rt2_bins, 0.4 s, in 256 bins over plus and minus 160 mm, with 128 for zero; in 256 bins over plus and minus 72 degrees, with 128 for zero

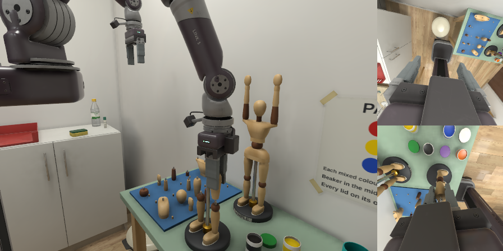R 344 -448 173, 0 0 -100, -95 -30 0, 26. L 401 103 490, 0 0 -100, 0 -100 0, 94. Base. Camera 24 -757 400, 60 77 -21, 79 -61 0

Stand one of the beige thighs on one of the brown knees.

0 128 127 126 127 129 128 254 128 128 128 128 128 128 0 128 128 128
